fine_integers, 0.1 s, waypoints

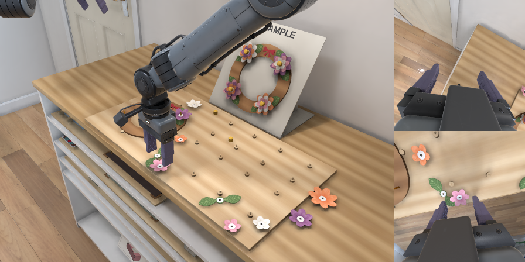R 26 -255 55, 0 0 -100, -35 -94 0, 62. L 508 380 222, 45 0 -89, 0 -100 0, 94. Base. Camera -539 -684 612, 72 40 -57, 49 -87 0
2554,-25515,5458,30885,-5654,-12,6195,50762,38018,22215,30552,12,7299,9400,0,0,0

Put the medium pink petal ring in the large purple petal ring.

2554,-25515,3658,30905,-5556,-13,6195,50738,38013,22103,30557,11,7301,9400,64,21,-5
